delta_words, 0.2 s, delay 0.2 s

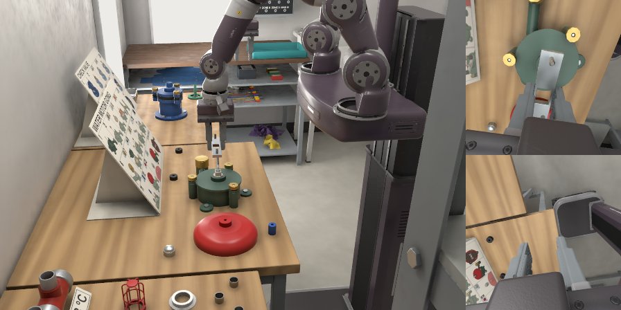R 34 382 1578, 0 100 1, 100 0 8, 35. L -49 519 1159, 0 100 0, 100 0 8, 25. Base. Camera 1545, 0 43 90, 100 1 0

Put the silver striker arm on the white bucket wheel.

R right 0 L right 3 down 7 away 8 tipaway 0 close 24 B500500500
